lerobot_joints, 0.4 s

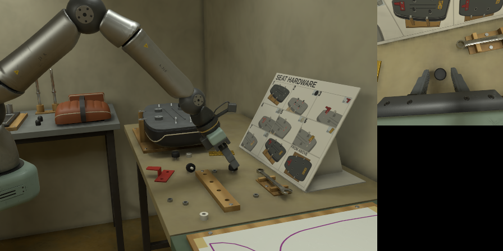R joints 44 46 8 93 -26 11 23, 571 -422 37, 40 -32 -86, -62 -78 0, 45. Torso joints 507. Base. Camera -273 -1050 418, 70 67 -25, 68 -73 -4
{"j1.pos": 44.0, "j2.pos": 46.1, "j3.pos": 7.8, "j4.pos": 93.1, "j5.pos": -26.4, "j6.pos": 11.1, "j7.pos": 22.9, "grip.pos": 41, "t1.pos": 507.4, "forward.pos": 0.0, "left.pos": 0.0, "turn_left.pos": 0.0}

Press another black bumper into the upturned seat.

{"j1.pos": 43.5, "j2.pos": 47.2, "j3.pos": 7.3, "j4.pos": 92.3, "j5.pos": -26.4, "j6.pos": 10.6, "j7.pos": 23.1, "grip.pos": 41, "t1.pos": 507.4, "forward.pos": -0.2, "left.pos": 0.2, "turn_left.pos": 0.0}
